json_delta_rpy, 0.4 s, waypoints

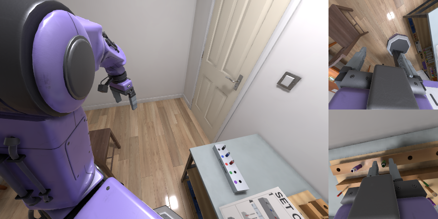R 449 -720 98, 24 -25 -94, -73 -68 0, 32. L 382 411 422, 0 0 -100, 0 -100 0, 94. Base. Camera 122 42 759, 63 37 -68, 51 -86 0

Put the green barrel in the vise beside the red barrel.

{"right": {"position": {"x": -0.6, "y": 0.1, "z": -17.2}, "rotation": {"roll": 0.0, "pitch": 0.1, "yaw": 0.0}}, "left": {"position": {"x": 0.2, "y": -0.1, "z": 0.2}}, "base": {"forward": 0.3, "left": 0.0, "turn_left": 0.0}}
